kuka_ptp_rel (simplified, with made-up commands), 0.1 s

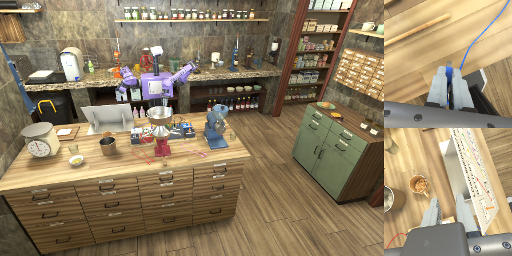R joints 139 14 27 50 74 131 -125, 589 -365 354, -7 -54 -84, -99 12 1, 27. L joints 146 27 54 123 105 64 24, 400 45 164, 19 -12 -97, -56 -83 -1, 11. Torso joints 761. Base. Camera 2397 -124 1128, -83 19 -53, 21 98 1

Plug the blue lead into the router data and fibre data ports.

R: PTP_REL {A1 0.05, A2 0.03, A3 0.01, A4 0.07, A5 0.00, A6 -0.01, A7 0.03}
L: PTP_REL {A1 0.27, A2 0.11, A3 0.18, A4 0.12, A5 0.21, A6 0.21, A7 0.51}
L: GRIP(0.0)
